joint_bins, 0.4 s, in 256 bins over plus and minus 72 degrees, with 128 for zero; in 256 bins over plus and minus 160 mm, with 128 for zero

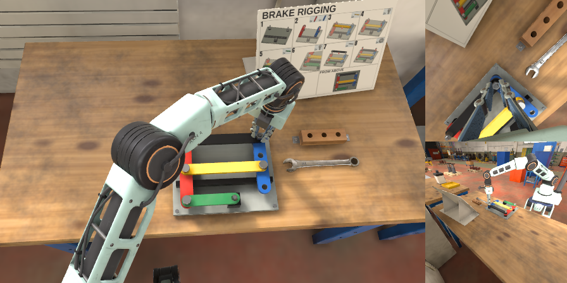R joints 33 59 -36 60 32 70 157, 441 -497 931, 0 0 -100, -68 -73 0, 18. Torso joints 363. Base. Camera 76 -222 1812, 38 -14 -91, -23 -97 5

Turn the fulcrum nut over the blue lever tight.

128 128 128 128 128 128 128 57 128 128 128 128
